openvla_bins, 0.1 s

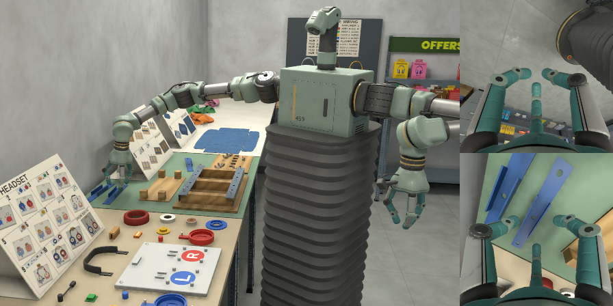R -454 122 1864, -15 94 31, 98 18 -8, 63, tips 0 -40 147, 35 20 147, -34 20 147. L 460 179 1204, -1 96 29, -78 -19 60, 21, tips 0 19 146, 16 -9 147, -16 -9 147. Base. Camera 702, 1 -96 -29

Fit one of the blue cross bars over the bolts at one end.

127 135 130 128 128 128 114 128 128 128 128 128 128 128 128 128 128 128 128 128 128 128 38 128 128 128 128 128 128 128 128 128 128 128 128
